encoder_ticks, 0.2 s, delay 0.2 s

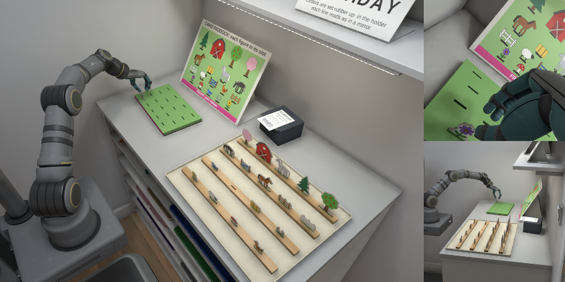R joints -56 46 -8 57 -39 59 80, 509 408 72, 14 1 -99, 97 -20 13, 15, tips 12 25 104, 17 53 105, 4 53 105. Torso joints 455. Base. Camera 110 -638 769, 43 59 -68, 80 -59 -1
1407,2574,1960,2701,1608,2716,2957,15,12,25,104,17,53,105,4,53,105,455,0,0,2048

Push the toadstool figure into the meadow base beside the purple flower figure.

1499,2413,1943,2932,1607,2576,2887,15,12,26,104,17,53,105,4,53,105,455,0,0,2048
